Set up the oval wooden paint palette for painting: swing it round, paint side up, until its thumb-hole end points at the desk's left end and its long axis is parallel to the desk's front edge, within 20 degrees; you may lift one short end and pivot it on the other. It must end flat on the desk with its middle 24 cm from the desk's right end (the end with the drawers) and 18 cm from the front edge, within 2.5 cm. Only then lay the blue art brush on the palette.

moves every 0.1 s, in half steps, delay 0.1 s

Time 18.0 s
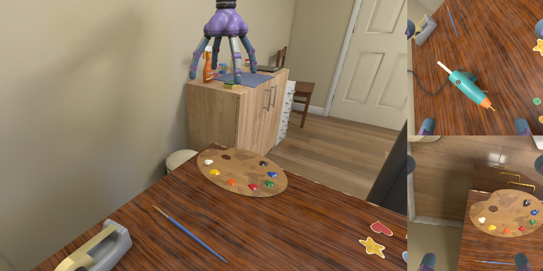C529 R513536429500600500527500404195t500390679i609500679m500609679r391500679 L576562281429557541551501586195t500610679i610500679m500390679r390500679

hold
Rt500498499i503500499m500503499r497500499
Rt500490494i510500495m500510495r490500495
Rt500481488i520500489m500520489r480500489
Rt500476483i524500485m500524485r476500485
Rt500482486i520500487m500520487r480500487
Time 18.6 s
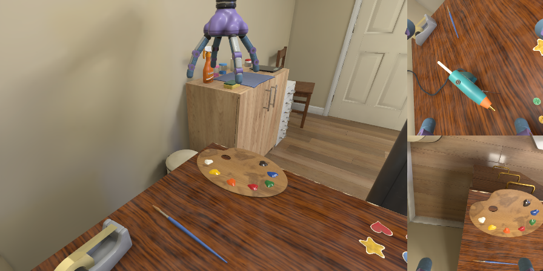C529 R513536429500600500527500404195t500377671i622500673m500622673r378500673 L576562281429557541551501586195t500610679i610500679m500390679r390500679

Rt500490491
Rt500497496
hold
Ri501500499m500501499r499500499
R504508501500502500500
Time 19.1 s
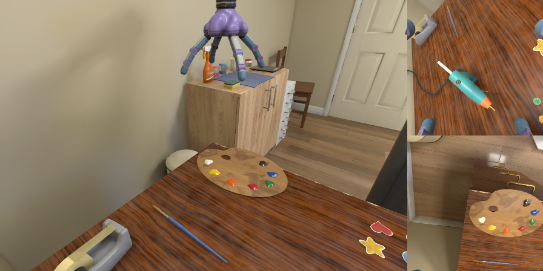C529 R513536429500600500527500404195t500363659i638500662m500638662r362500662 L576562281429557541551501586195t500610679i610500679m500390679r390500679

R512520502500506500500
R521538501497512501500
R530554500494520504500
R532562492492526506500
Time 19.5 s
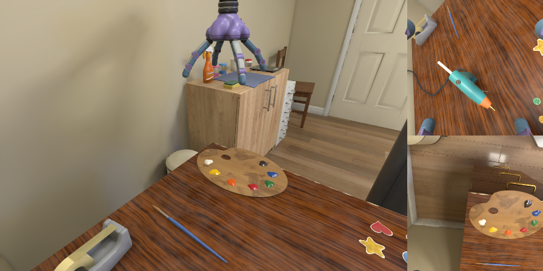C529 R515541430500600499522500402195t500363658i638500662m500638662r362500662 L576562281429557541551501586195t500610679i610500679m500390679r390500679

R532562482489528507500
R528554474488528509500
R521544471488528511500
R513536469486528510500
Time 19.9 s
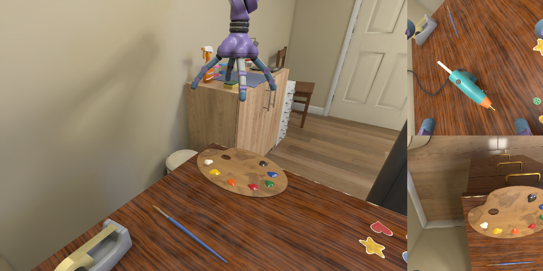C529 R522553426494600493502493400195t500363658i638500662m500638662r362500662 L576562281429557541551501586195t500610679i610500679m500390679r390500679

R510532461484532509500
R508530454481538510500
R501526449480542510500
R495526437474552512500
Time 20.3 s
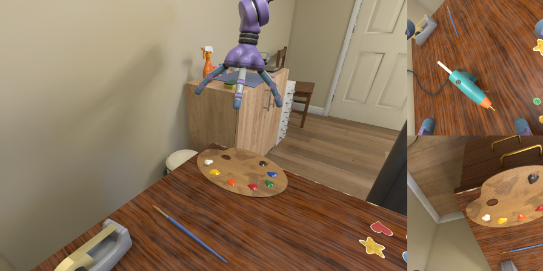C529 R524560419485598485481482404195t500363658i638500662m500638662r362500661 L576562281429557541551501586195t500610679i610500679m500390679r390500679

R490522433473562511500
R485516435471564509500
R481514446475562506500
R477514456478558503500
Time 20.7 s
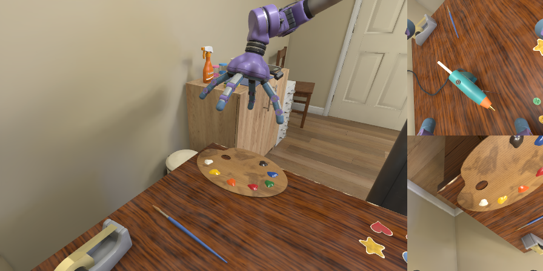C529 R521564407471593476447464423195t500363658i638500662m500638662r362500661 L576562281429557541551501586195t500610679i610500679m500390679r390500679

R475518462482558498500
R477524464484560492500
R482534466490558486500
R489544464497554480500
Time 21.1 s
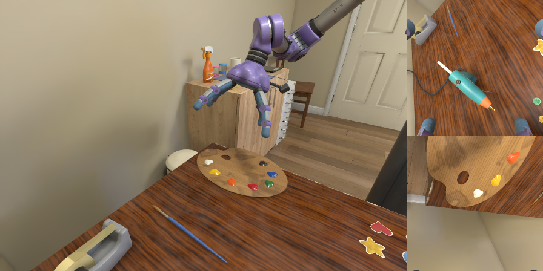C529 R516568398463590478419457460195t500363658i638500661m500638662r362500661 L576562281429557541551501586195t500610679i610500679m500390679r390500679

R500550460503544473500
R511554457510532467500
R520548456515520463500
R524536457517506464500
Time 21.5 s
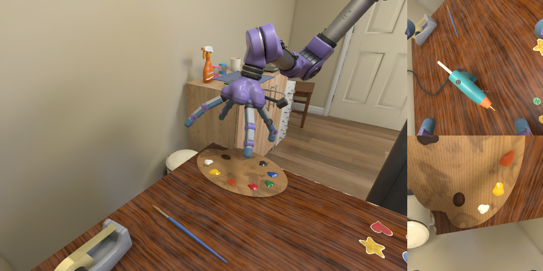C529 R516578390476596489404475490195t500363658i638500661m500638662r362500661 L576562281429557541551501586195t500610679i610500679m500390679r390500679

R520522467513498471500
R514514479509496480500
R508506488504496489500
R504502495502498494500
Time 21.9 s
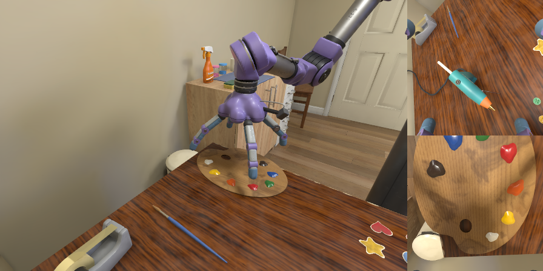C529 R521584383498600499400498490195t500363658i638500661m500638662r362500661 L576562281429557541551501586195t500610679i610500679m500390679r390500679

hold
hold
R500502500
R500516500
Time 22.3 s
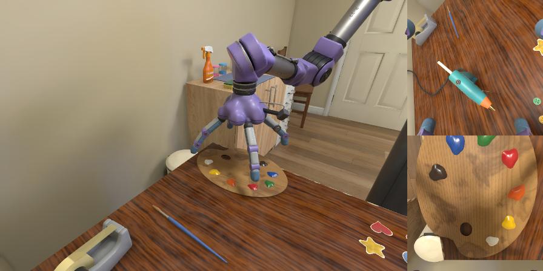C529 R522585382500600500401500489195t500363658i638500661m500638662r362500661 L576562281429557541551501586195t500610679i610500679m500390679r390500679

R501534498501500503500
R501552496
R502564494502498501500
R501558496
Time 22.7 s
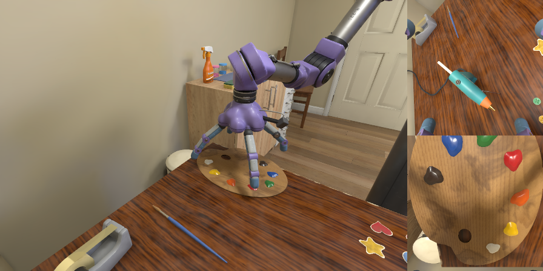C529 R522591382500600501401500489195t500363658i638500661m500638662r362500661 L576562281429557541551501586195t500610679i610500679m500390679r390500679

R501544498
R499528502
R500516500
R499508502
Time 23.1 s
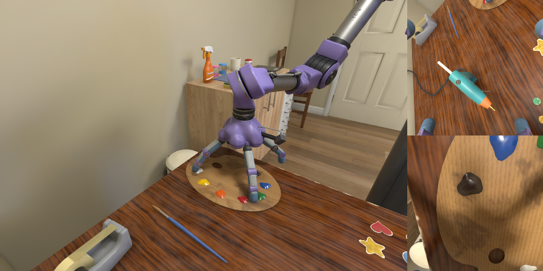C529 R522601381500600501401500489195t500363658i639500661m500638661r362500661 L576562281429557541551501586195t500610679i610500679m500390679r390500679

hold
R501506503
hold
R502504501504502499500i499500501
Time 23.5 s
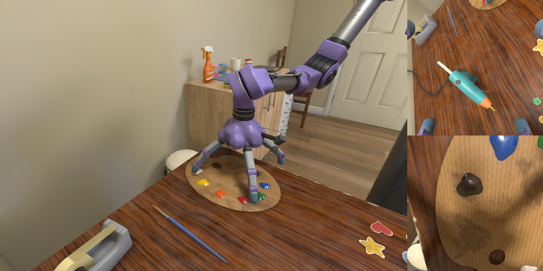C529 R522602381499600500401499488195t500363658i639500661m500638661r362500661 L576562281429557541551501586195t500610679i610500679m500390679r390500679

R500494500
R497482497
R488468485i498500501
R480462474i499500500
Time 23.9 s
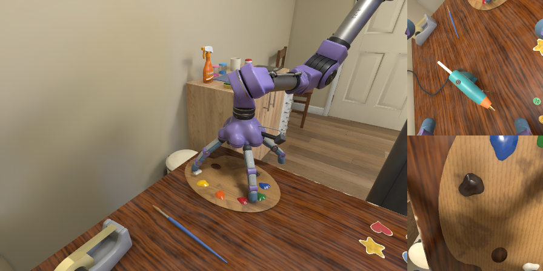C529 R522601381499600500401499489195t500363658i639500661m500638661r362500661 L576562281429557541551501586195t500610679i610500679m500390679r390500679

R474470465500502500500
R472488460498502499500i501500499
R473510463
R478526471
